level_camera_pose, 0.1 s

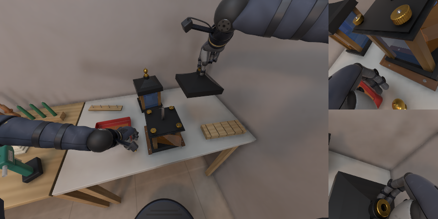R 162 221 460, -1 100 1, 17 -1 99, 29, tips 15 26 124, 24 71 125, 6 69 125, -10 43 56, -22 42 51. L -160 512 278, 0 100 0, -26 0 -97, 40, tips 15 -20 124, 24 -74 126, 6 -74 125, -10 -40 66, -22 -39 59. Base. Head 0 45. Camera 589, 0 70 71, 100 0 0
R540555365499600501517499599029t500500500i500500500m500500500r500500500l500500500 L460628320500600500474500403040t500500500i500500500m500500500r500500500l500500500 B500500500 E500500

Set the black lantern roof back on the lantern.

R531555359499600501517499599014t503532488i498481494m500488496r500499500
